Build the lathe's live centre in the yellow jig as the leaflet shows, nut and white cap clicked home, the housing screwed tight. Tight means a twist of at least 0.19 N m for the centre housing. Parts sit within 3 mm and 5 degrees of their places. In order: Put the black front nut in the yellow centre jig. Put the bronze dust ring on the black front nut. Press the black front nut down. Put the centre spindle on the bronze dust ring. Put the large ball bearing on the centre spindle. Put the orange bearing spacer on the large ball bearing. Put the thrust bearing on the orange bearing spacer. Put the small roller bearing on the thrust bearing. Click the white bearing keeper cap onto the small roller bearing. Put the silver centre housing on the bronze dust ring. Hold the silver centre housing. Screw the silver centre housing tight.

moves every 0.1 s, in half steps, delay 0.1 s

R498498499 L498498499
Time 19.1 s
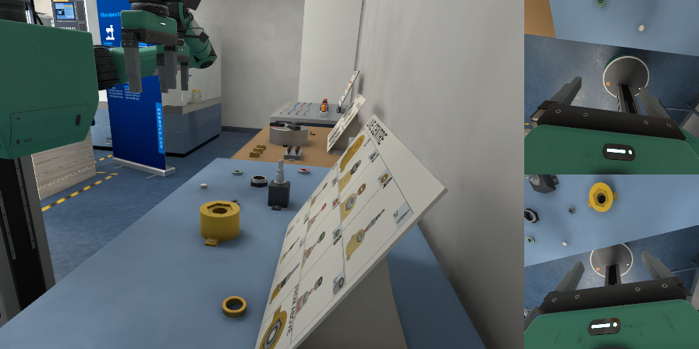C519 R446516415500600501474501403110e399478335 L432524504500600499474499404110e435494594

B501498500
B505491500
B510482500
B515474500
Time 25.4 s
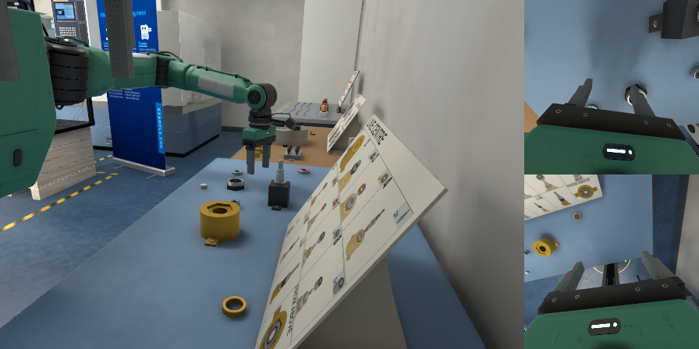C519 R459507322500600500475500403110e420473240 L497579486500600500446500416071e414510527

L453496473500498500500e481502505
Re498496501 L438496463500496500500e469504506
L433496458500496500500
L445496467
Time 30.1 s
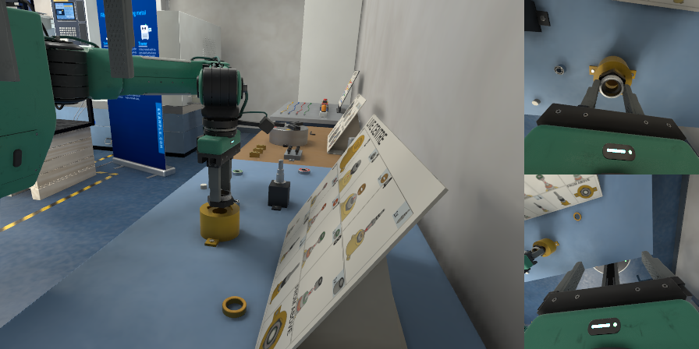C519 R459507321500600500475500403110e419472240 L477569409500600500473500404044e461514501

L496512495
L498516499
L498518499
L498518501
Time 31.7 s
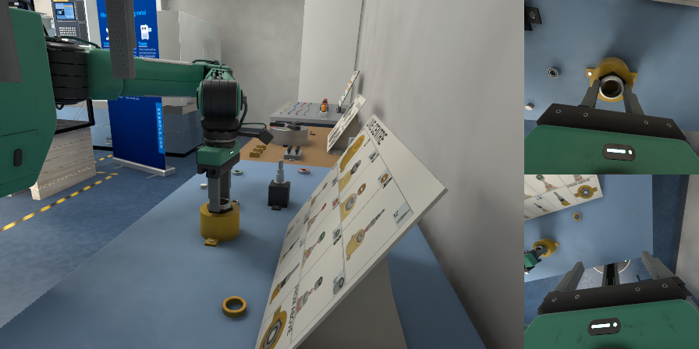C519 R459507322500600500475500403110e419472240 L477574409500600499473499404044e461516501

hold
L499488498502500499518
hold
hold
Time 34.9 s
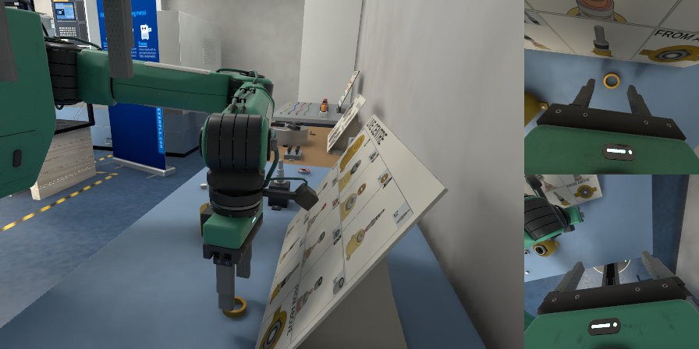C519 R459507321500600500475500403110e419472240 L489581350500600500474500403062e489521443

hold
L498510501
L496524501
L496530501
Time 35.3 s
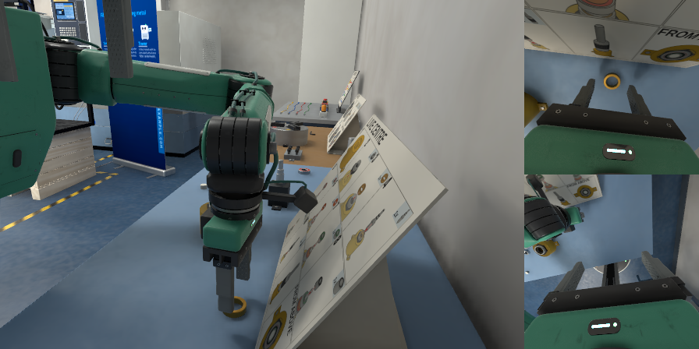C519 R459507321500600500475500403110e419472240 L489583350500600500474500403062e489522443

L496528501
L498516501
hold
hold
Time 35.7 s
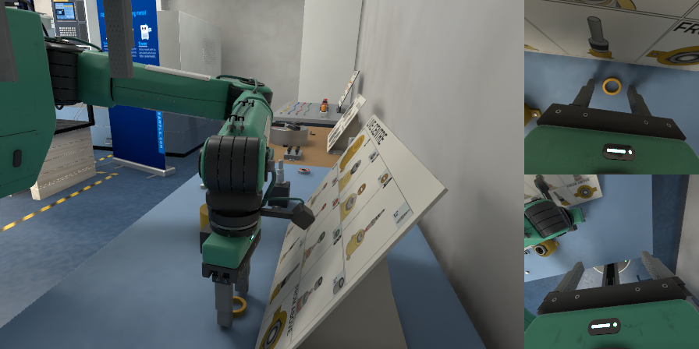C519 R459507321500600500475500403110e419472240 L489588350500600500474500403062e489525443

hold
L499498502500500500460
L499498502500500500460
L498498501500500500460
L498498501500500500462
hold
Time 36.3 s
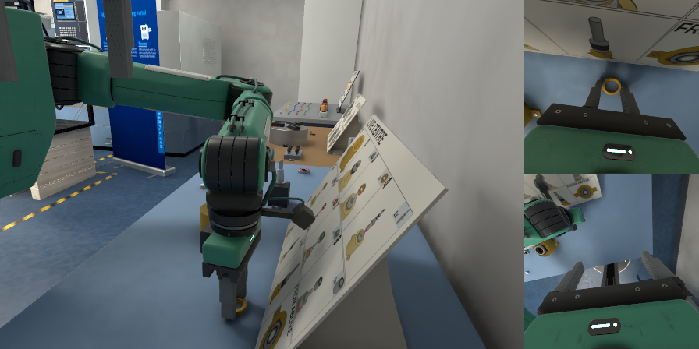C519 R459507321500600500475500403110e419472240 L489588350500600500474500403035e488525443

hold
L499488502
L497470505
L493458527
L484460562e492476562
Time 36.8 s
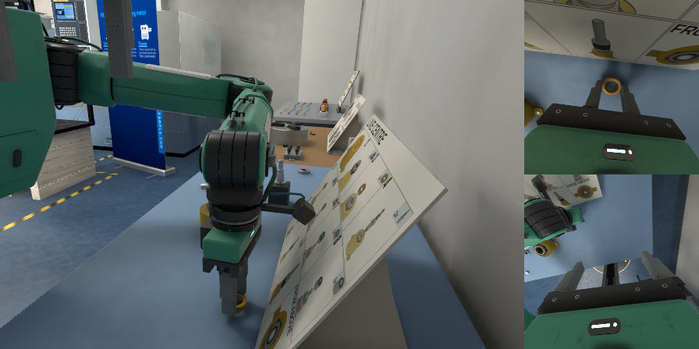C519 R459507321500600500475500403110e419472240 L489585351500600500474500403035e489524444

L480464588e484476587
L478466595e478482593
L480468593e473480592
L480468593
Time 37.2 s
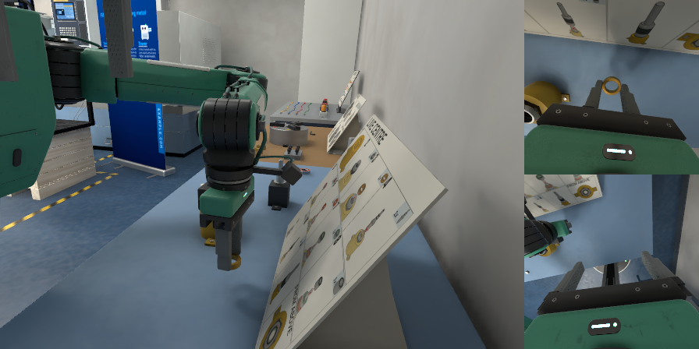C519 R459507322500600500475500403110e419472240 L485577370500600500474500403035e484517465

L480466593
L480466593
L480468593
L478468593
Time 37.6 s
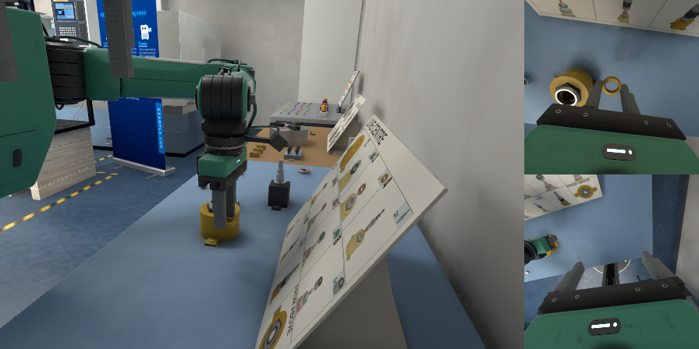C519 R459507321500600500475500403110e419472240 L482571387500600500474500403035e477515480

L479472584
L484480571
L489492551
L494508524
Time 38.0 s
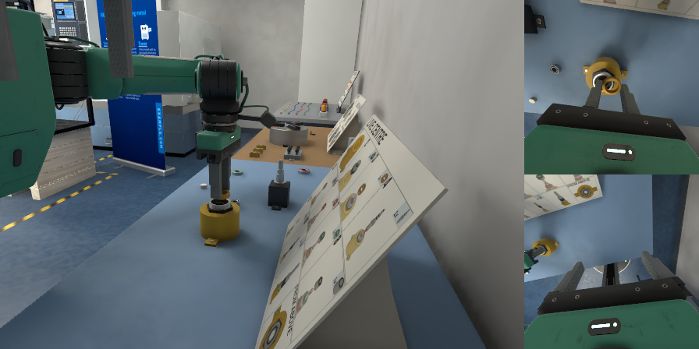C519 R459507322500600500475500403110e419472240 L478565406500600500474500403035e464512498

L498514507
hold
hold
hold
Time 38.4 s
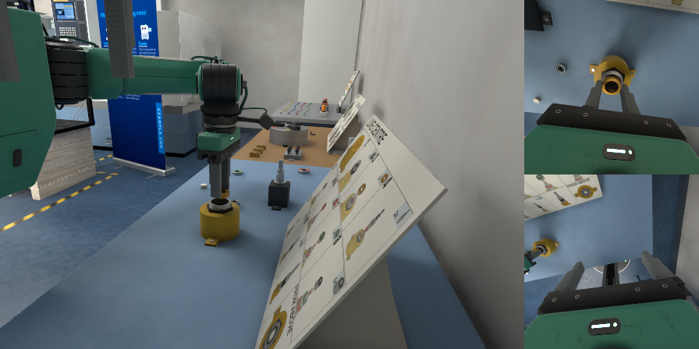C519 R459507321500600500475500403110e419472240 L477567409500600500474500403035e461513501

L496498499
hold
hold
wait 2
L498502499
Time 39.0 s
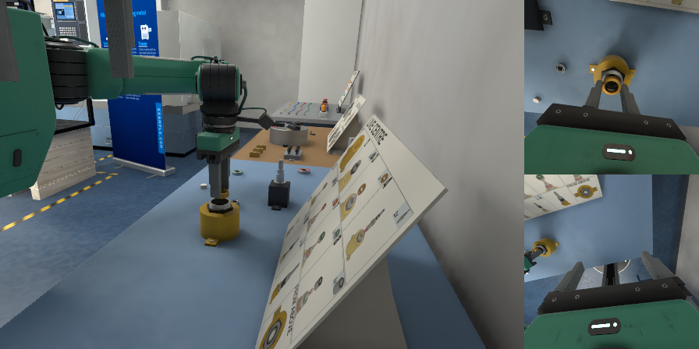C519 R459507322500600500475500403110e419472240 L477567409500600500474500403035e461513501

L497508497
L497512497e503500497
L498512499e502500499
L498514501e501500502
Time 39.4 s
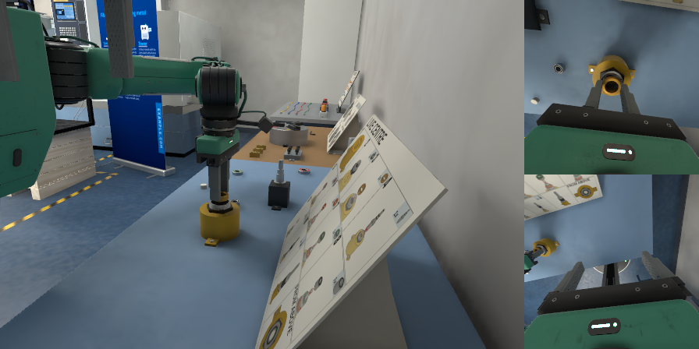C519 R459507322500600500475500403110e419472240 L477569409500600500474500403035e461514500

L496512501e500506500
L498506499
hold
hold
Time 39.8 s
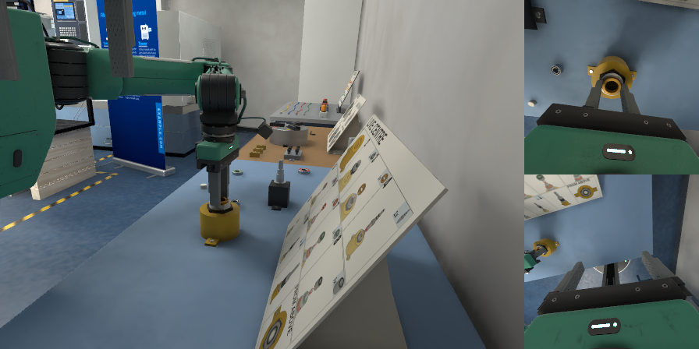C519 R459507322500600500475500403110e419472240 L477572409500600500474500403035e461514500

hold
L498500501500500500517
hold
hold
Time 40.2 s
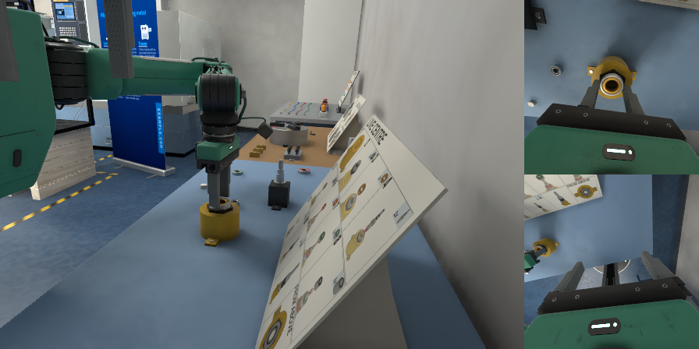C519 R459507322500600500475500403110e419472240 L477572409500600500474500403052e461514500

hold
L498484499
L498462499
L511450516
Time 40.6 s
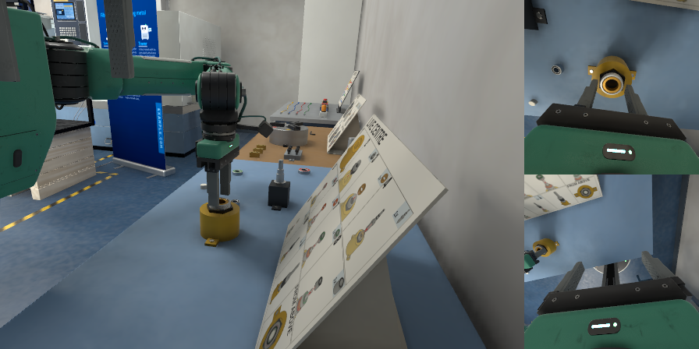C519 R459507322500600500475500403110e419472240 L477570409500600500474500403052e461514500

L535452546
L552460569500498500496
L559470579
L562474583500500500494
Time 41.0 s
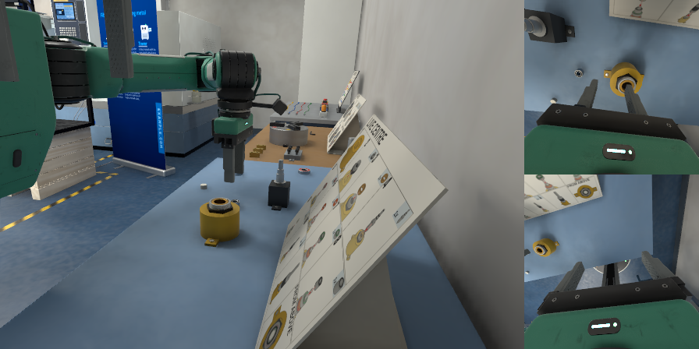C519 R459507322500600500475500403110e419472240 L486560420500600500475500403048e455511506

L561476581
L561476579e472492518
L563476580e477490515
L558478575500500500497
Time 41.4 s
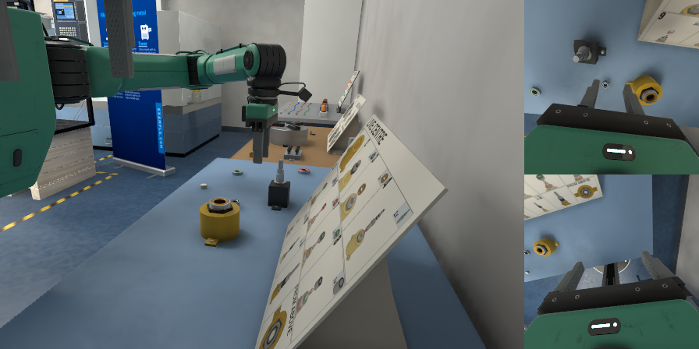C519 R459507322500600500475500403110e419472240 L500555438500600499474499403046e446510513

L549484565
L535496546502500499500
L516510522
L504514505
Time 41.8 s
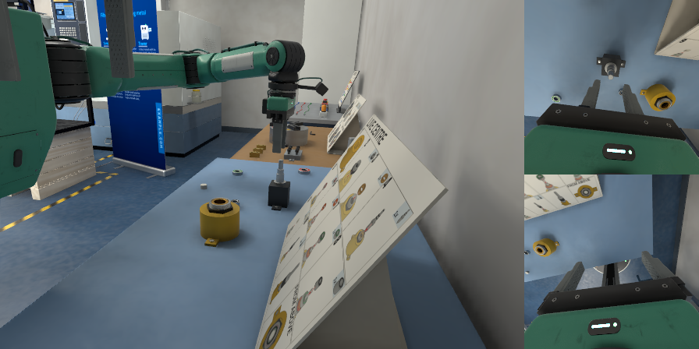C519 R459507322500600500475500403110e419472240 L510554451499600499474499403043e443509515

hold
L498500499
hold
hold
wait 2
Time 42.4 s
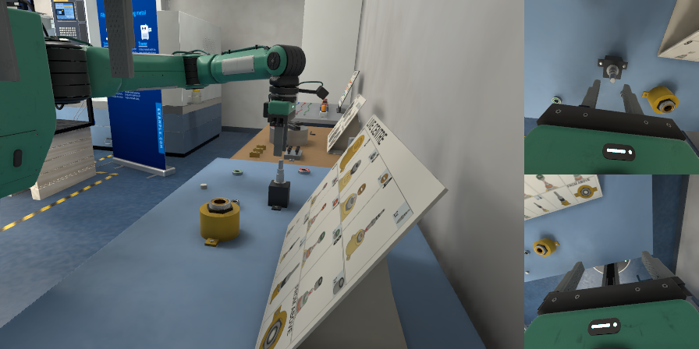C519 R459507322500600500475500403110e419472240 L510555451500600500474500403043e443510515

hold
L497496497
hold
L497496497
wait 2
L503516497
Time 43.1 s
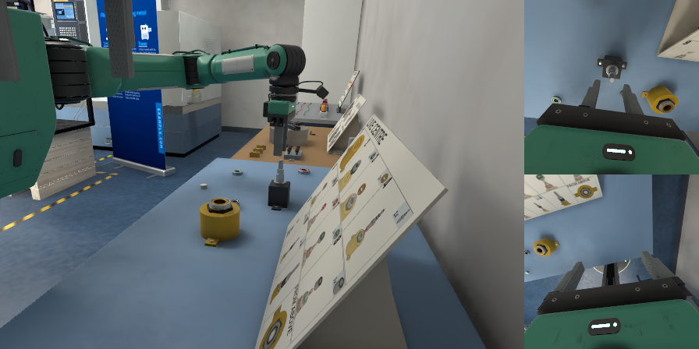C519 R459507322500600500475500403110e419472240 L510555451500600500474500403043e443510515

L507536496
L503544497
L499540498
L498522499
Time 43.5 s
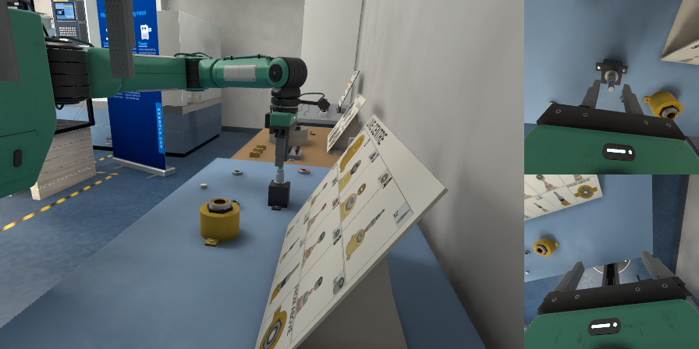C519 R459507322500600500475500403110e419472240 L511563450500600500474500403043e444511515

hold
hold
L498498499500500500460
L498498499500500500460
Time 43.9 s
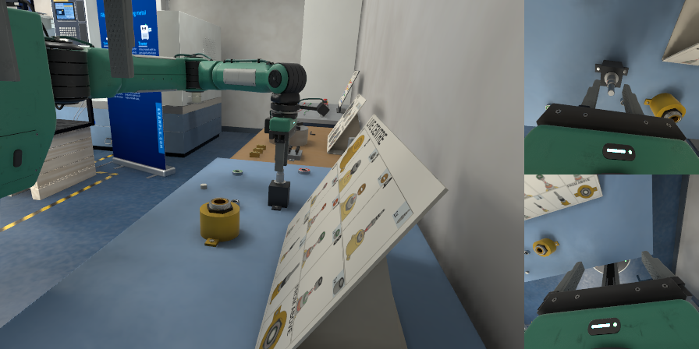C519 R459507322500600500475500403110e419472240 L511565450500600500474500403043e444512515

L498498499500500500461
hold
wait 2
L498492499
L498474499
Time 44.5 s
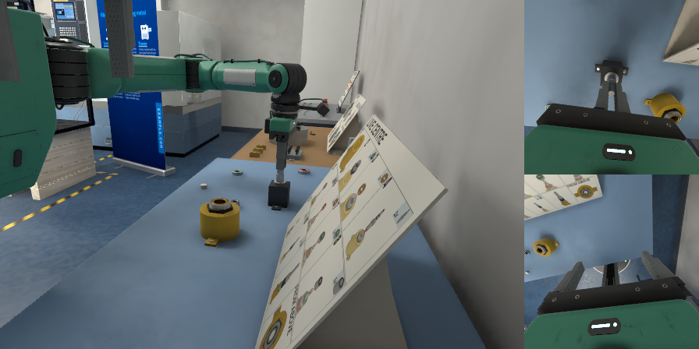C519 R459507322500600500475500403110e419472240 L511565450499600500474500403011e444512515

L498450499
L497428497
L494416493e507476494
L475432469e512482492
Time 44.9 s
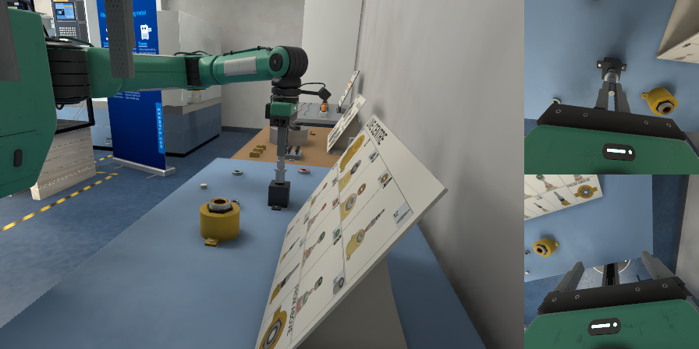C519 R459507322500600500475500403110e419472240 L511552450500600500474499403011e444509514

L453456442e516490489
L438478426e521496486
L432484419e524492483
L430488418500500500500
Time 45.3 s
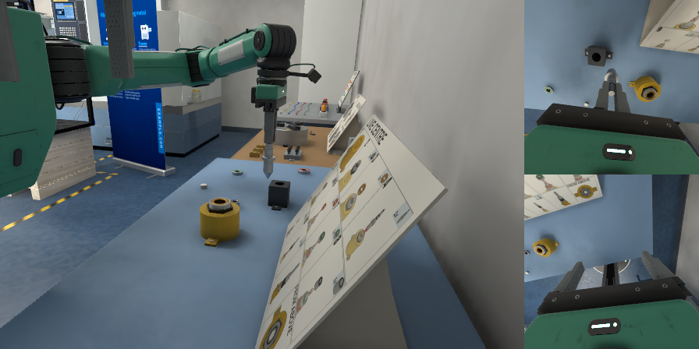C519 R459507322500600500475500403110e419472240 L501546437500600500474500403011e447507513

L432488417
L432488417
L432490419
L438490426
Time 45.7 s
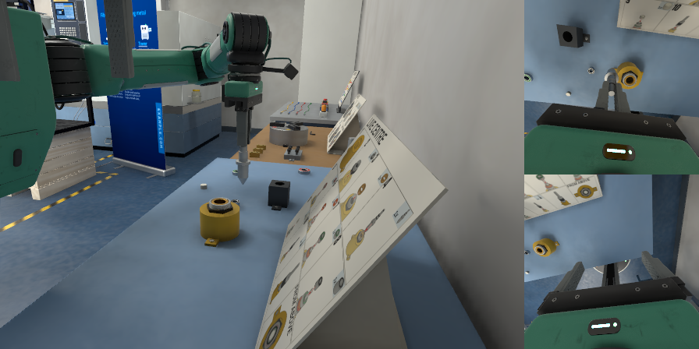C519 R459507322500600500475500403110e419472240 L486544420500600500474500403011e454506507

L448492439e538486463
L467504461
L482512480
hold
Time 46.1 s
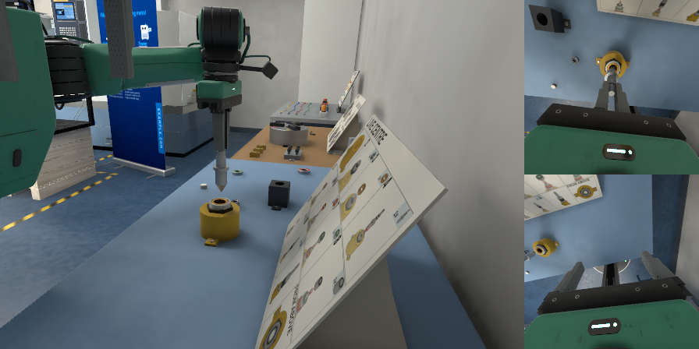C519 R459507321500600500475500403110e419472240 L477544409500600500474500403011e462503500

L498500499499500498500
hold
hold
hold
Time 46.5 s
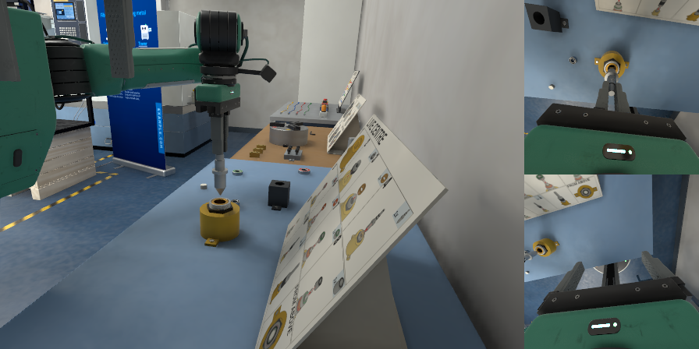C519 R459507322500600500475500403110e419472240 L477545409500600500474500403011e462504500

L496502499
L496508499
L496518499
L498524499
L498530499
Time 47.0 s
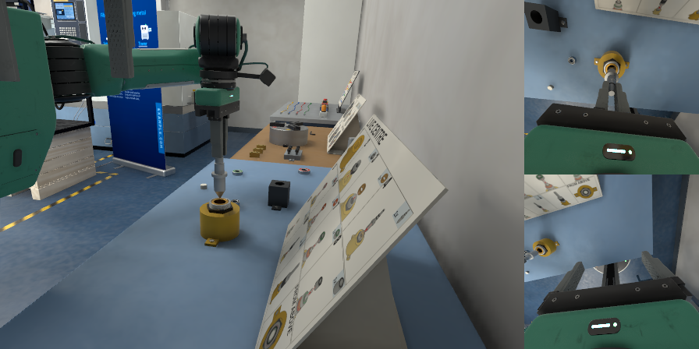C519 R459507322500600500475500403110e419472240 L477548409500600500474500403011e462505500

L498532499
L496532501
L498532501
L498532499
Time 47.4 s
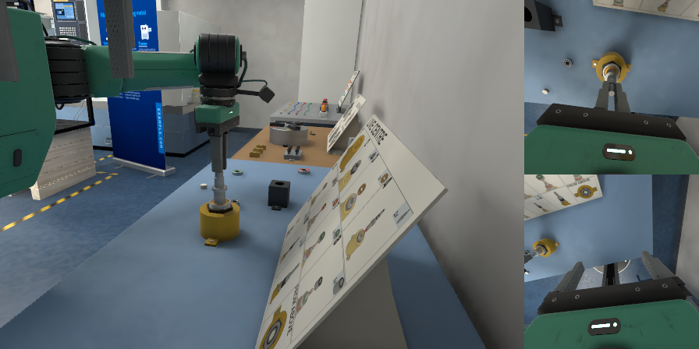C519 R459507322500600500475500403110e419472240 L477555409500600500474500403011e462508500

L498526499
L498514499
hold
hold
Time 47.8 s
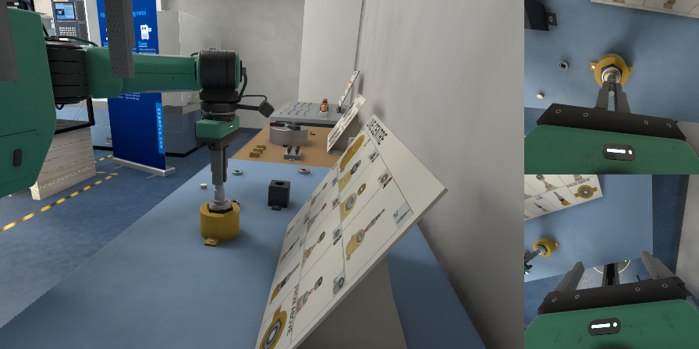C519 R459507322500600500475500403110e419472240 L477561408500600500474500403011e462511500

L496500501500500500525
hold
hold
L498498499
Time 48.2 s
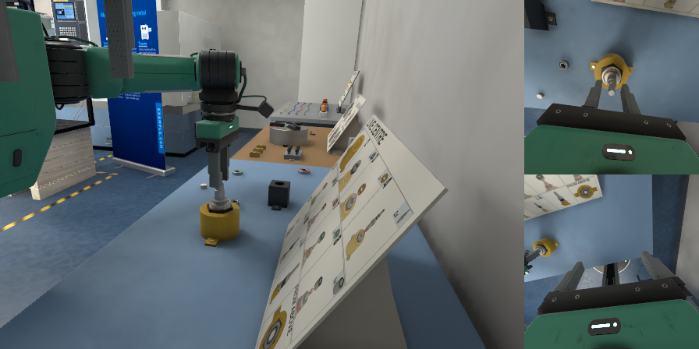C519 R459507322500600500475500403110e419472240 L477561409500600500474500403036e461511501

L498484499
L498460499
L505442509e496474501
L515438531e480474518
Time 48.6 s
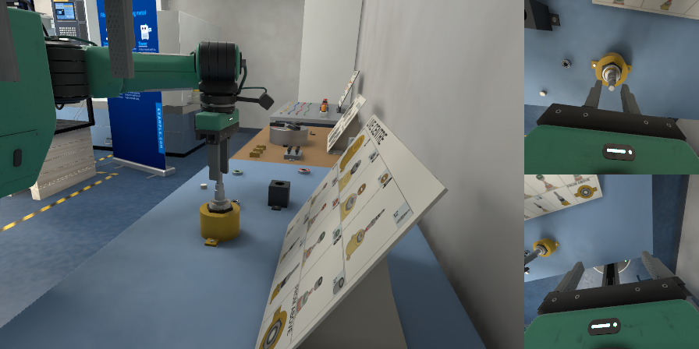C519 R459507322500600500475500403110e419472240 L477556409500600500474500403036e461510500

L528458557501500502504
L539496581
L546522593500500500506
L549528595
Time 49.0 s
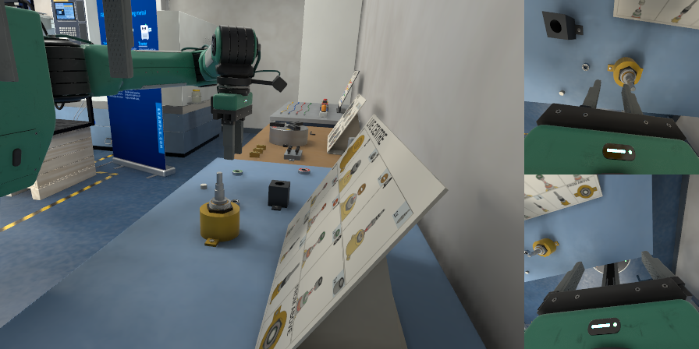C519 R459507321500600500475500403110e419472240 L484551423500600500474500403044e453507508

L548526593
L546528593
L546528593502500499505
L546528593
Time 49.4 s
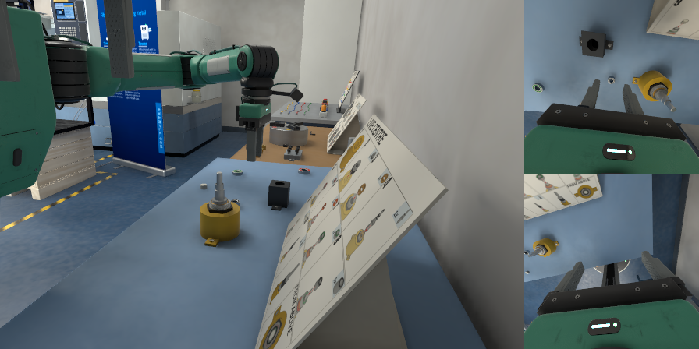C519 R459507322500600500475500403110e419472240 L495558444499600499474499403049e440510517

L548526593500500500503
L548526593
L547526591501500498503
L546526593
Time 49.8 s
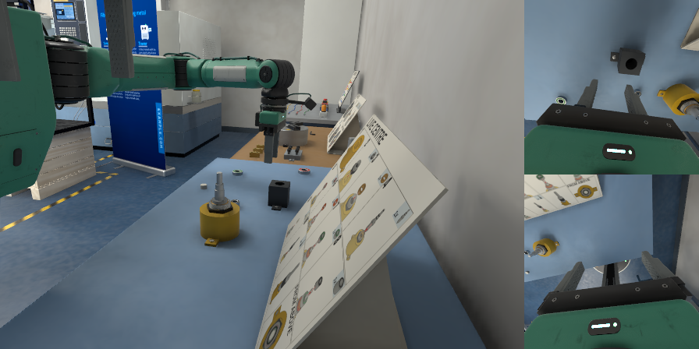C519 R459507322500600500475500403110e419472240 L506564464499600499474499403055e433511521

L548526593502500499503
L548526593
L547528591
Re503502503 L547526591e517498493
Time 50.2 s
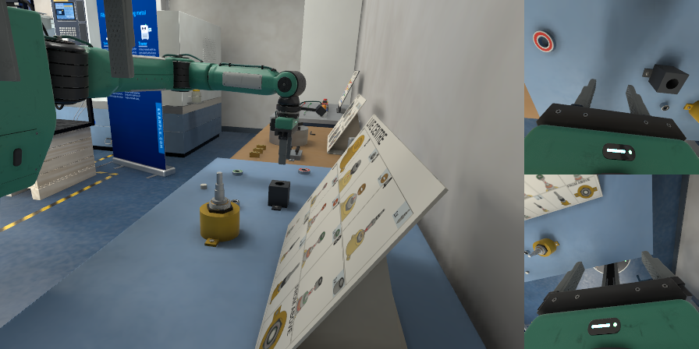C519 R459507322500600500475500403110e419472240 L517570485499600500474499403058e431512521

L547526591499500498505
L549524590
L546524587
L542522580
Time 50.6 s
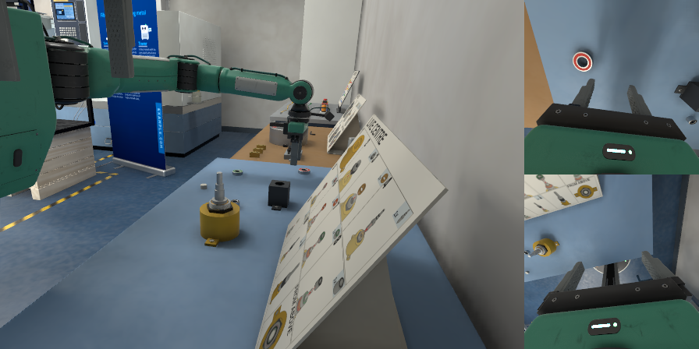C519 R459507322500600500475500403110e419472240 L528577506500600499474499403063e435513520

L533516561502500499503
L523510539
L511502518
L503498503
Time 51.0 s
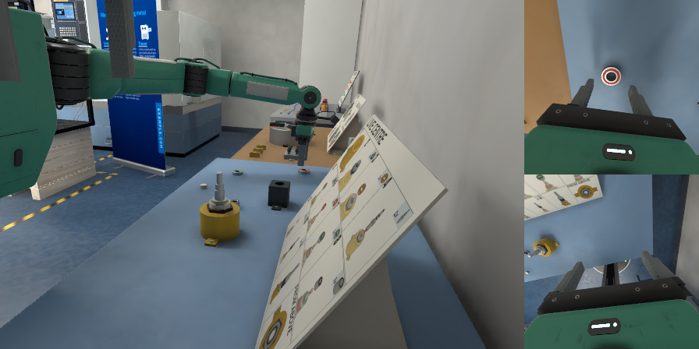C519 R459507322500600500475500403110e419472240 L535581518499600499474499403066e442515516

hold
hold
hold
hold
L503512495
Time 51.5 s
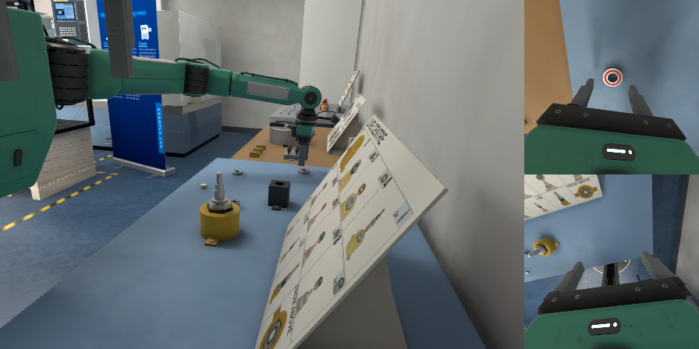C519 R459507322500600500475500403110e419472240 L535581519500600500474499403066e442515516

L509528494
L509534494
L503532497
L499518498
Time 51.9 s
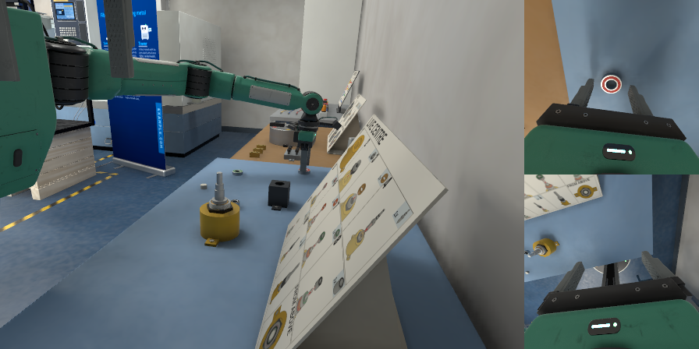C519 R459507322500600500475500403110e419472240 L537586518499600500474499403066e445516514

hold
hold
hold
L498496499502500499460
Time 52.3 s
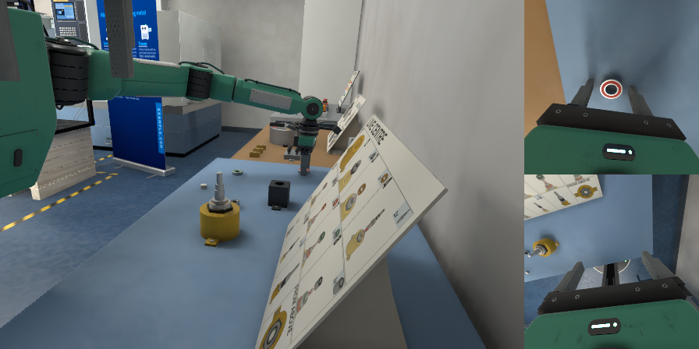C519 R459507322500600500475500403110e419472240 L537589518500600500474499403066e445517514

L498496499502500499460
L498496499499500498460
L498498499499500498460
L497494497500500500500
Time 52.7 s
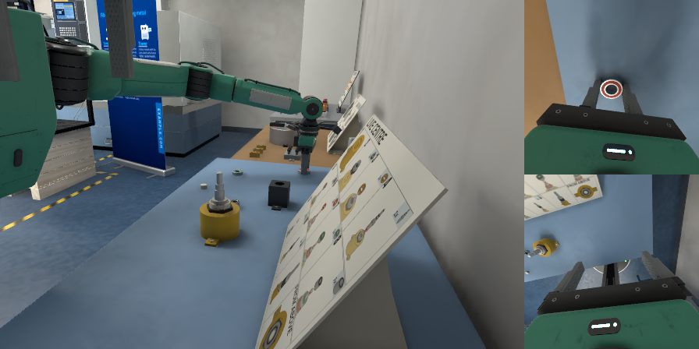C519 R459507322500600500475500403110e419472240 L537589518500600500474500403041e445517514

L494476491
L488458480
L471456454e479482516
L455464425e466484520
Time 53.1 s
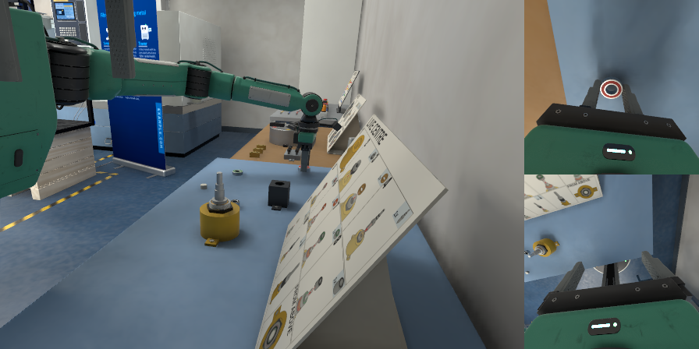C519 R459507322500600500475500403110e419472240 L536584515500600500474500403041e441515516

L449466410e468490519
L448468408e475490515
L450470408
L450470408
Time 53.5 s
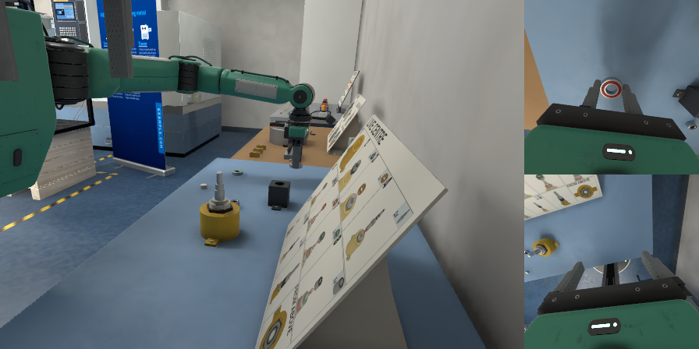C519 R459507322500600500475500403110e419472240 L526578498500600500474501403041e435513519

L448468406
L448468408
L450468408
L450468406
